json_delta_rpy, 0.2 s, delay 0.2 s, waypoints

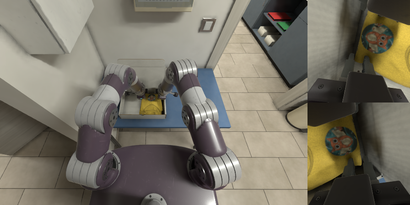R 571 -44 35, 40 12 -91, 92 -6 40, 24. L 572 75 36, 40 -9 -91, -92 -5 -39, 24. Base. Head 0 58. Camera 14 0 828, 53 0 -85, 0 -100 0

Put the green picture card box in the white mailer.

{"right": {"position": {"x": -4.6, "y": -0.4, "z": 38.6}, "rotation": {"roll": -0.8, "pitch": 1.7, "yaw": 0.3}}, "left": {"position": {"x": -5.3, "y": 0.3, "z": 38.1}, "rotation": {"roll": 0.5, "pitch": 1.9, "yaw": -0.6}, "grip": 0.27}, "base": {"forward": 0.1, "left": 0.6, "turn_left": 0.0}}
